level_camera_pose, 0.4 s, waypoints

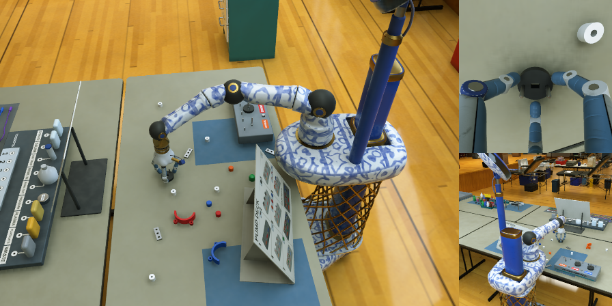R -287 1342 1149, 0 100 -1, -84 -1 -54, 52, tips 0 -33 146, 30 17 146, -30 17 146. Base. Camera 2166, -1 73 69, 100 1 0
R428836537500600499416499446052t500500500i500500500m500500500 B500500500

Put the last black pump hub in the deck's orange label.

R428838538500600499416499446034t500508499i491495498m509495498
